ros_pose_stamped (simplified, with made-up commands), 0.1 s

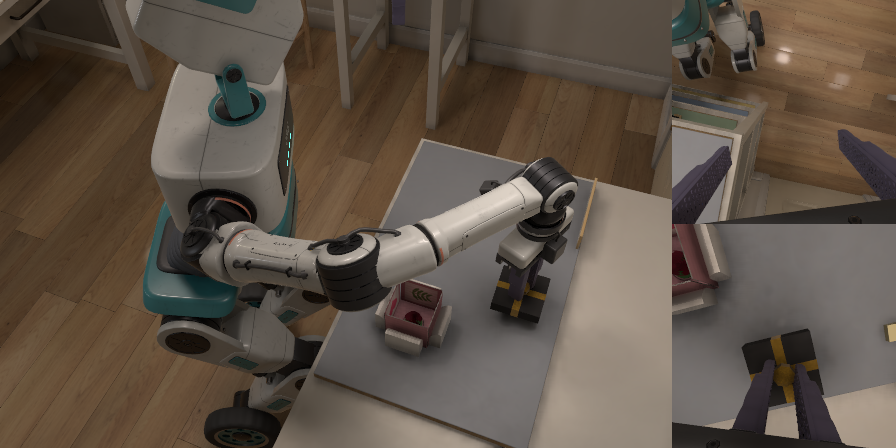R 554 -252 76, 0 0 -100, 69 72 0, 23. L 356 305 270, 0 0 -100, 0 100 0, 128. Base. Camera 331 -881 1064, -8 61 -79, 100 4 -7
right_pose: {position: {x: 0.5538, y: -0.2515, z: 0.0764}, orientation: {x: 0.371, y: 0.929, z: -0.001, w: 0.002}}
right_gripper: {position: 0.0231}
left_pose: {position: {x: 0.3556, y: 0.3047, z: 0.2704}, orientation: {x: -0.001, y: 1.000, z: 0.000, w: 0.000}}
left_gripper: {position: 0.1280}
base: {forward: 0.0000, left: 0.0000, turn_left: 0.000}

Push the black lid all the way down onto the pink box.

right_pose: {position: {x: 0.5358, y: -0.2551, z: 0.1160}, orientation: {x: 0.371, y: 0.929, z: -0.002, w: 0.002}}
right_gripper: {position: 0.0197}
left_pose: {position: {x: 0.3555, y: 0.3047, z: 0.2704}, orientation: {x: -0.001, y: 1.000, z: 0.000, w: 0.000}}
base: {forward: -0.0002, left: 0.0000, turn_left: 0.000}
